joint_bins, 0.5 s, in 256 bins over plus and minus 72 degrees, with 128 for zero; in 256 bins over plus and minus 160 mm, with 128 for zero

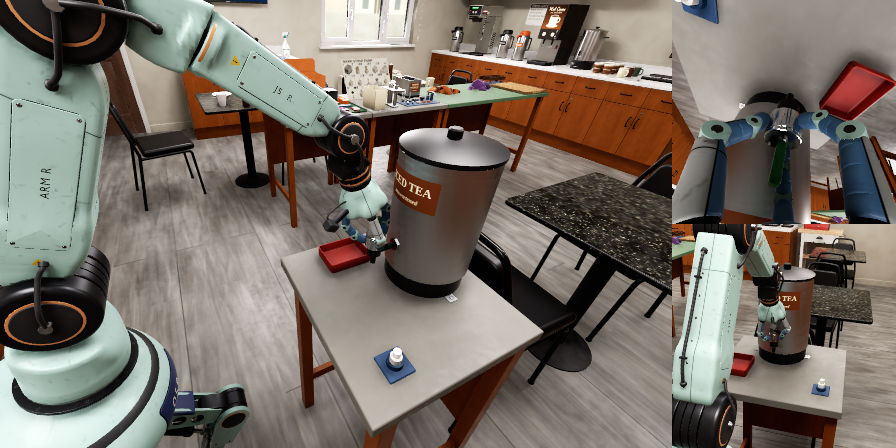R joints -4 6 108 -5 35 -76, 499 25 964, 35 -2 -94, 11 99 2, 37, tips 0 -26 147, 23 13 145, -25 13 147. Torso joints 174. Camera 211 -436 1365, 32 76 -57, 93 -37 3

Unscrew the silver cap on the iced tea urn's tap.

128 128 128 128 128 29 41 128 128 128 127 128 128 127 128 128 128
